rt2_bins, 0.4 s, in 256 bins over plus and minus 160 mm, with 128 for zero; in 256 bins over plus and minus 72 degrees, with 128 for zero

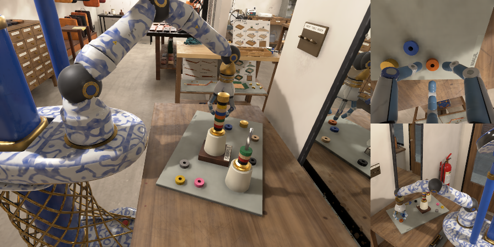R 535 257 922, 0 0 -100, -64 77 1, 47, tips 0 -32 146, 27 16 147, -27 16 147. Base. Camera 323 -561 1382, 6 84 -54, 100 -3 6

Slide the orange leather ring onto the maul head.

0 128 129 126 128 128 128 170 128 128 128 128 128 128 128 128 128 128 128 128
